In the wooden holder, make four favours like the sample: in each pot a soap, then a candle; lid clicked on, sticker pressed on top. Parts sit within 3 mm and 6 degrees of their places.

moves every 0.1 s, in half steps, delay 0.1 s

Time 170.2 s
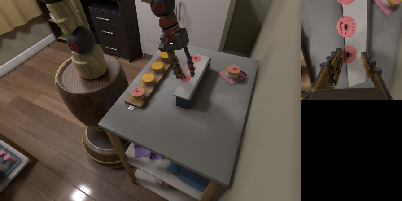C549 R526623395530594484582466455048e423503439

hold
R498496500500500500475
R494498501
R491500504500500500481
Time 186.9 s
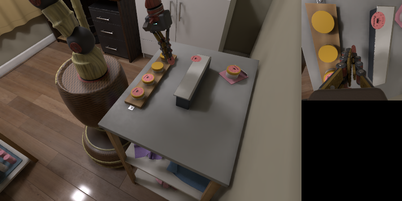C549 R505618422522597488585474453000e400502446

R444512518506500509500
R467516510
R483522505503500504500
R489526504503500508500
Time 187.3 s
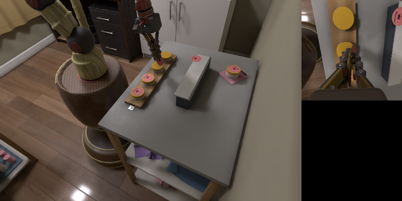C549 R497623425518598490586479453000e397503447

R489526504506500513500
R491522504509500519500
R492518501512500520500
R494512501511500516500
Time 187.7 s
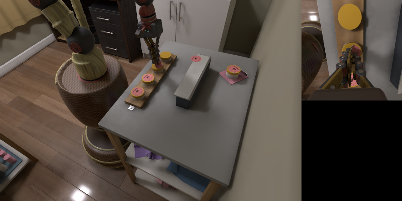C549 R496628426506600496587493452000e406502445

R494506501508500513500
R496500499
hold
hold
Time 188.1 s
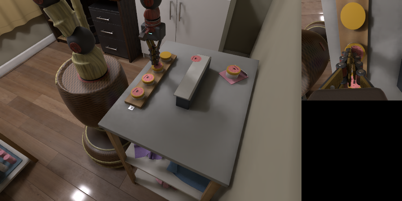C549 R495629426500600500588500452000e410502444

hold
R498504498
R496508499
R496510499
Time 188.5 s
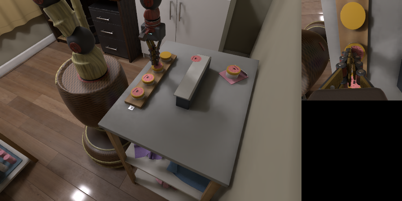C549 R495630426500600500588500452000e411502444

R498508498
hold
hold
R498500498
R498498498500500500524
